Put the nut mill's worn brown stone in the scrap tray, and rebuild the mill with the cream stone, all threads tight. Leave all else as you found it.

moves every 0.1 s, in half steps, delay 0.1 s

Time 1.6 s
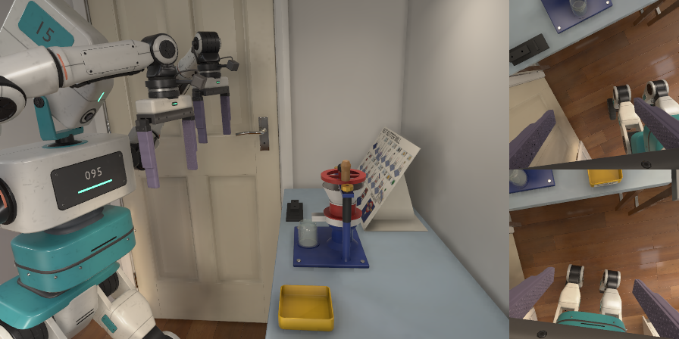C516 R454553431500600500457500410128e400500380 L471544500500600500457500409128e433502560

hold
R500496500 L500496500
R500488500e500488500 L500488500e500488500
R500474500e500472500 L500474500e500474500
R500464500e500462500 L500464500e500462500
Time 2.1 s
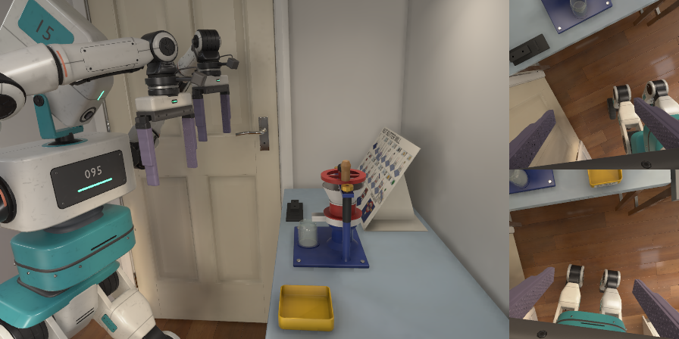C516 R454551431500600500457500410128e400499380 L471542500500600500457500410128e433501560

R500454500e500458500 L500454500e499458498
R500448500e499458503 L500448500e498454496
R500454500e501458502 L500454500e499458498
R500460500e500460500 L500460500e500460500
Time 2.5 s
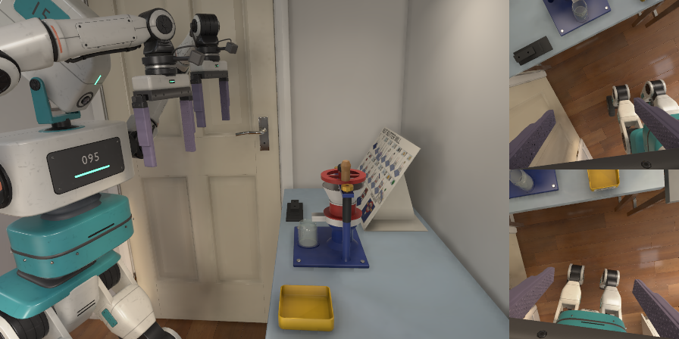C516 R454540431500600500457500410128e400490381 L471532500500600500458500409128e433492560

R500462500e500460500 L500462500e500460500
R500460500e500460500 L500460500e500460500
R500460500e500460500 L500460500e500460500
R500460500e500460500 L500460500e500460500
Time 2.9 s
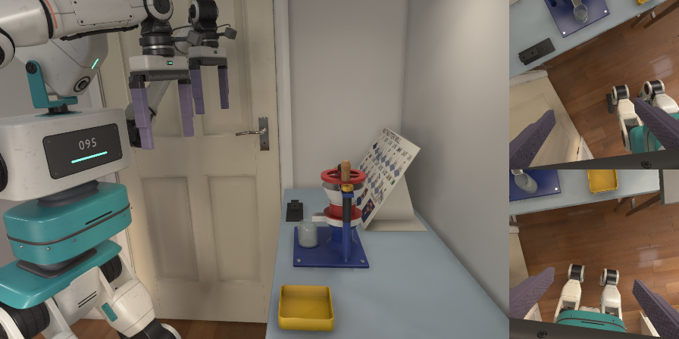C516 R454532431500600500457500410128e400481381 L471523500500600500457500409128e433483559

R500462500e500460500 L500460500e500460500
R500462500e500460500 L500462500e500460500
R500462500e500460500 L500462500e501460502
R500460500e500460500 L500460500e501460502
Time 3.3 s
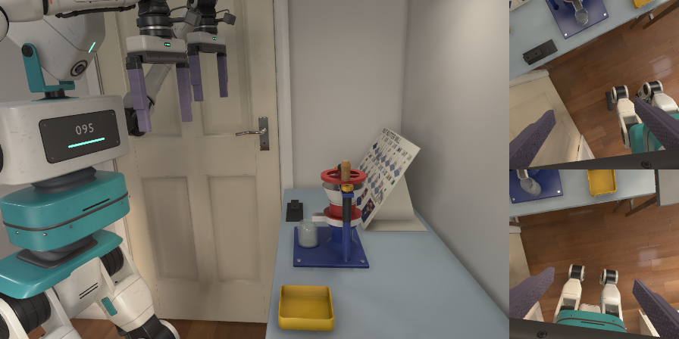C516 R454523431500600500457500410128e400472381 L471514500500600500457500409128e433474559

R500460500e500460500 L500460500e500460500
R500464500e501462497 L500464500e501462502
R500472500e500462496 L500472500e502464504
R500484500e500474496 L500484500e502476504
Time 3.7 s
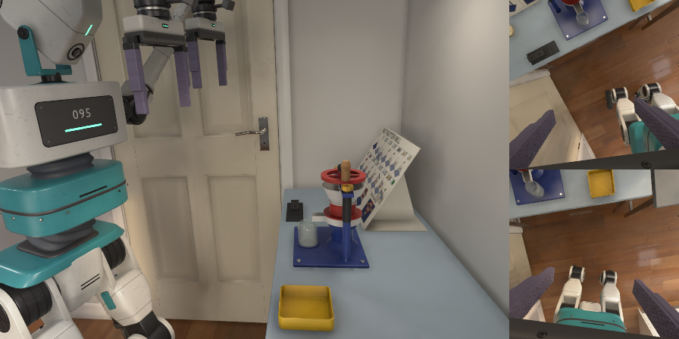C516 R454515431500600500457500410128e400463381 L470506500500600500457500410128e433465560

hold
L500500500
hold
hold
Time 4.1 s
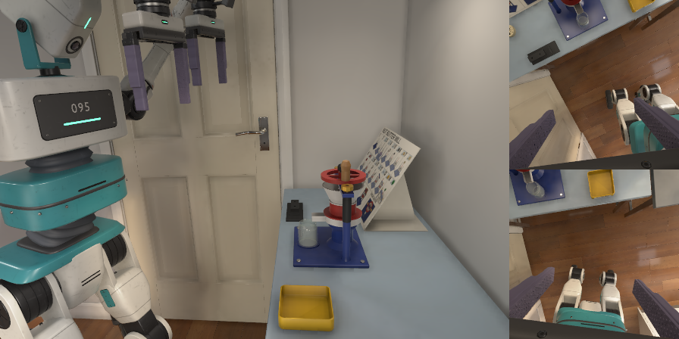C516 R454514431500600500457500410128e400460380 L471505500500600500458500409128e433462560

hold
R512512493500534500460 L500500500500500500460
R526524485500572500460 L500500500500500500460
R530530483500592500460e498494512 L500500500500500500460
R526528485500600500500e494490516
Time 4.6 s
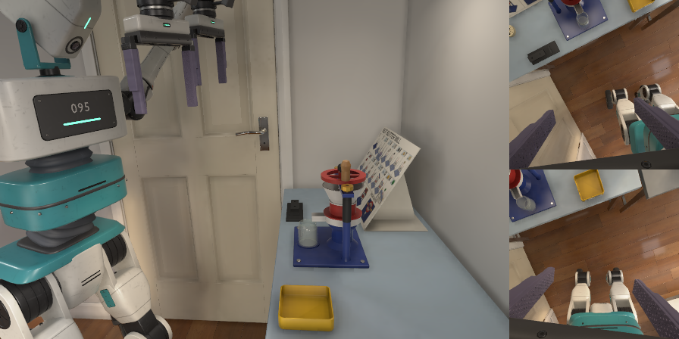C516 R456516429500600500435500424128e401460380 L470505500500600500457500409128e433462560

R524526485500602500500e494490516 L500498500500500500460
R522524486499604498460e496490517 L500498500500500500460
R521524487499604498460e495490519 L500500500500500500471
R519524490500604500460e496490521
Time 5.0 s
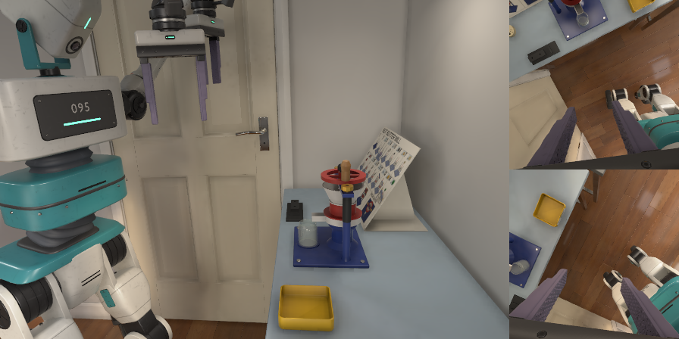C516 R462522426500600500400500491088e400458384 L470505500500600500457500409049e433462560

R519522490500604500460e499492522 L500500500
R519522488499604498469e498492525
R519522488499604498500e503498516
R518520490500604500500e509506507
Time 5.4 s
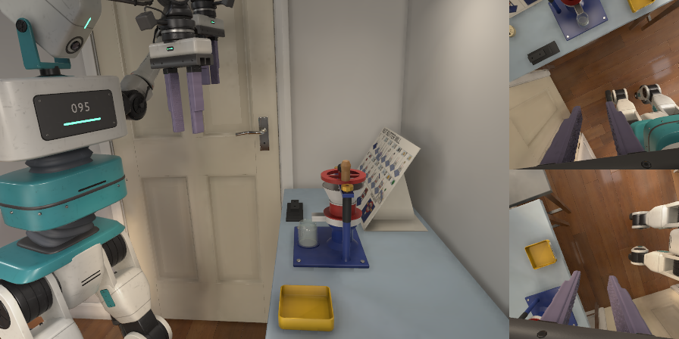C516 R466528423500600500424500565045e400456389 L471505500500600500458500409040e433462560

R518522490500604500500e513510499
R517524488499604498500e515514494
R519522488499604498500e515516494
R518522490500606500500e514514496
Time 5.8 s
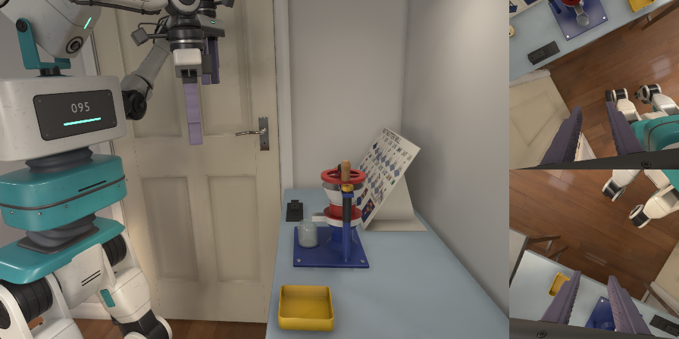C516 R470533421500600500493500600045e402459390 L471505500500600500458500409040e433462560

R517524488500606500500e517516495
R519524488500604500500e517518493
R519524490500604500500e518520490
R519526490500604500500e518520492
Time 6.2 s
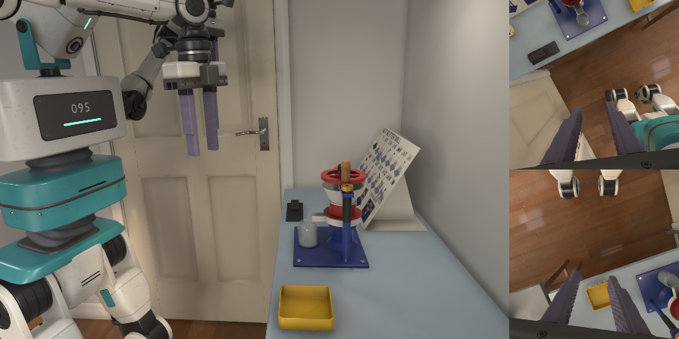C516 R473537419500600500559500580045e406462388 L470505500500600500458500409040e433463560

R519530488499604498500e517520495
R521534487497604499500e518524492
R521538489500602500500e522528491
R519540490500594500500e518520501
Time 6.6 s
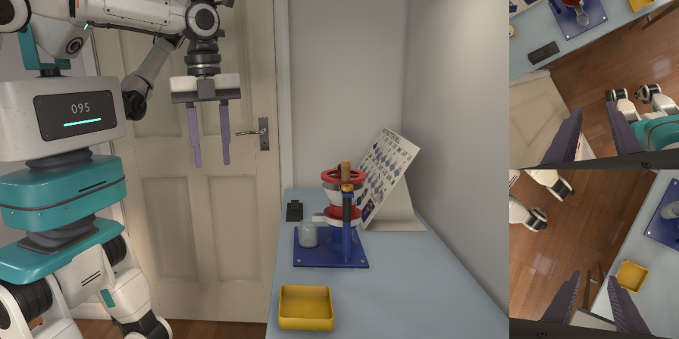C516 R478544416500600500600500504045e410467387 L470505500500600500458500409040e433462560

R511526491500558500500
R504508498500520500500
R500500500
hold
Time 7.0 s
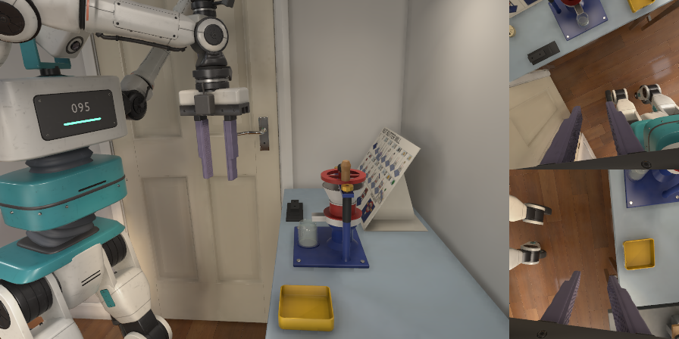C516 R481550414500600500592500460045e413470387 L470505500500600500458500409040e433462560

hold
hold
L499500498496498502500
L499500494492494501500
L501502491488492503500
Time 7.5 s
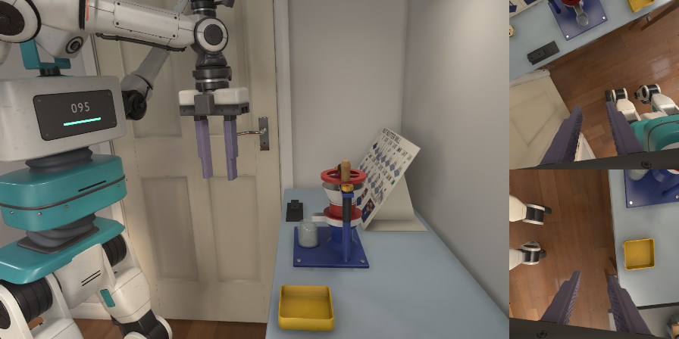C516 R481550414500600500592500460045e412470387 L470505500500600499458499409040e433463561

L497502488486490504500e491506510
L498500486483486505500e487506514
L498498481476484506500e490512517
L499496477473482507500e492518523
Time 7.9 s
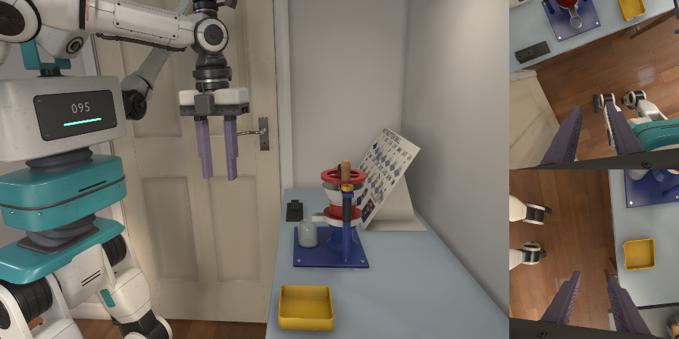C516 R481550414500600500592500461045e412470387 L470505497497599488466488407040e432464563

L500494474470480511500e490522524
L500488470466476512500e489524526
L503482466462474514500e490528528
L505476465460472517500e491532530
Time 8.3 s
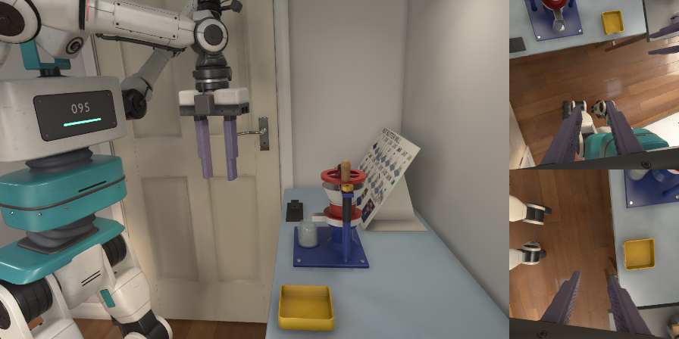C516 R481550414500600500592500460045e412470387 L470503491494593465482465408040e429469568

L507468465455470521500e491536530
L510460463453470527500e491538530
L515450463450468530500e495542528
L520442465446468536500e497548529
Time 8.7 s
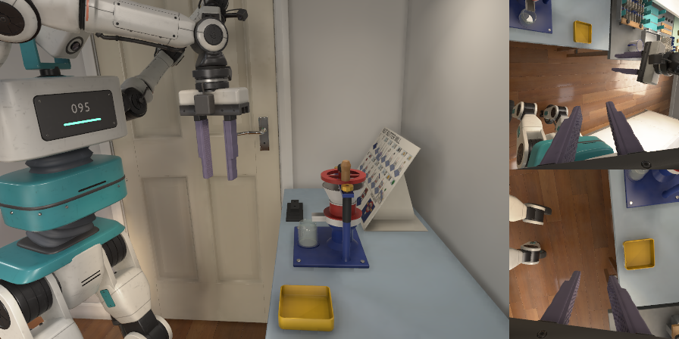C516 R481550414500600500592500461045e412470387 L472496484491575435510435424040e428476575

L525434472443468544500e501554528
L530428479442468553500e505558526
L537426484442472562500e509560522
L544428492443476574500
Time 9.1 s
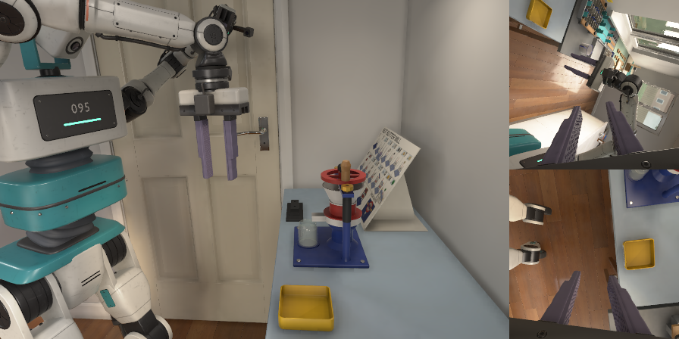C516 R481550414500600500592500461045e412470387 L477482477492538408550421464040e428488581

L551438498446482588500
L552454500449490595500e525562507
L552472500455498599500e529558501
L551486498462508601500e529550496
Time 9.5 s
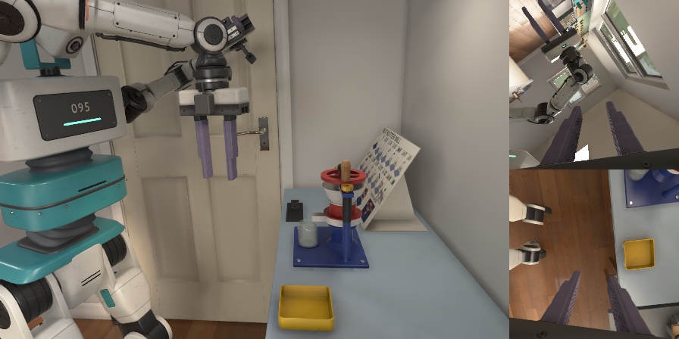C516 R481550414500600500592500460045e412470387 L486470476496498400589454497040e432501583

L550498496465514602500e528546495
L551510491468520603500e527544491
L547518489470526604500e528540488
L548530486472532608500e525542487
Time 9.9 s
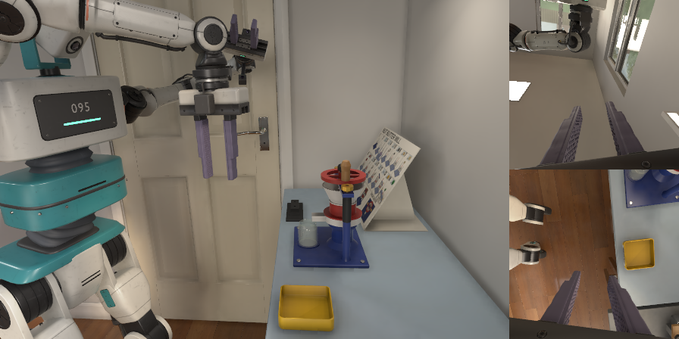C516 R481550414500600500592500460045e412470387 L499468475503466406592538490040e438511582

L548536480472536608500e527542486
L546544474472538608500e528538484
L541552469470542608500e523540484
L540560466471544610500e523540482
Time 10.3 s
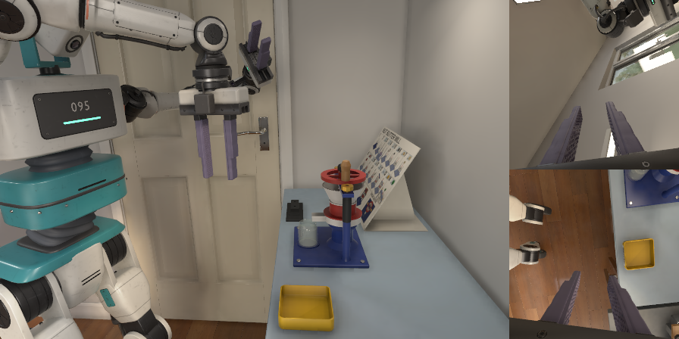C516 R481550414500600500592500460045e413470387 L509476471513452413530586458040e444520579

L537568460471546610500e522540480
L532574452471548610500e523536477
L525578446470550613500
L518582440470550615500
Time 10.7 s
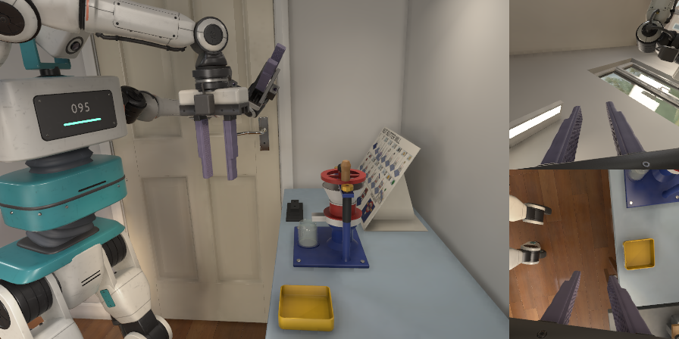C516 R481550414500600500592500461045e412470387 L517491462526449418444561445040e450530574

L510588433471550617500
L500588424472550618500e526522469
L490580415475550619500e530510468
L485554419485542604500e531490471
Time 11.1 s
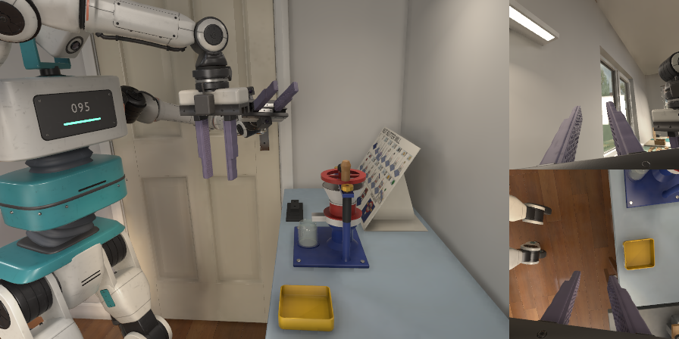C516 R481550414500600500592500460045e412470387 L519510447536458417407477471040e455537567

L487516445499526570500e524468485
L496480476510512533500e515452500
L504460498517502508500e505448511
L505448511516498497500e498446516
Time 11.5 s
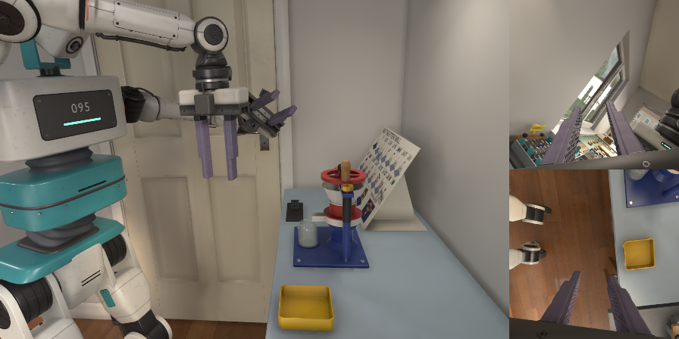C516 R481550414500600500592500460045e412470387 L517514435537475410430429491040e461532563

L503446516516498496500e494450518
Re500500500 L500448522515496494500e490454517
Re501502502 L497450523515496494500e486458519
Re498502501 L493450525514496496500e482462519
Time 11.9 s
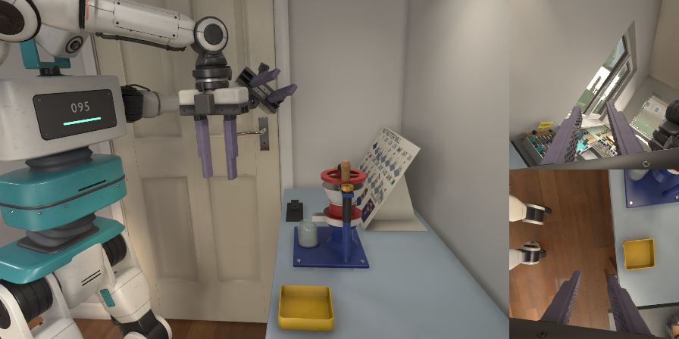C516 R481550414500600500592500461045e413470387 L518503438538485409428433482040e459521567

Re500502500 L490452528512498497500e480466519
Re500500500 L487454530509498496500e478472520
L482458529507500497500e476478519
L479462528508500499500e476482519
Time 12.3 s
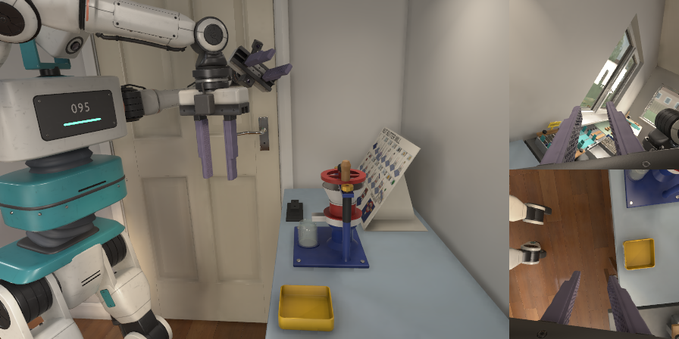C516 R481550414500600500592500460045e412470387 L516493444540492409427437474040e455513571

L476468525511502500500e478484516
L476480521513504501500e481484512
L478504509522506501500e493482503
L484540494535508500500e507476491
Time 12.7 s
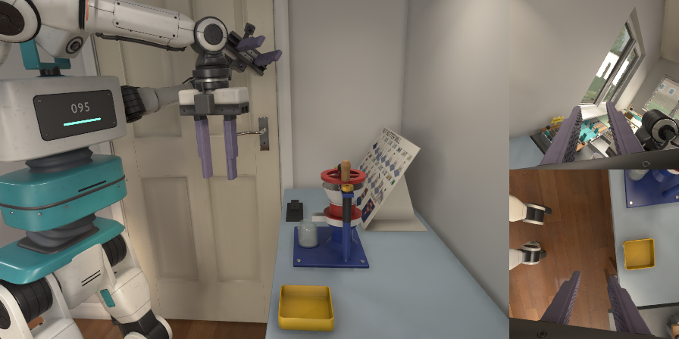C516 R481550414500600500592500461045e412470387 L511486450539499408427439470040e450510575

L491576480548512501500e523470477
L497600477555514503500e532466467
L500612480558516504500e537462458
L500612489558516504500e538460451
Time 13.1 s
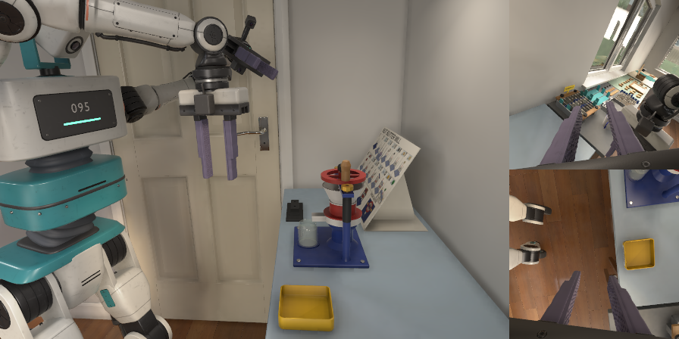C516 R481550414500600500592500460045e412470387 L508501447531531410424451457040e454504570

L499606498558516504500
L497600508555516503500
L496592517554516503500
L497580523549516503500
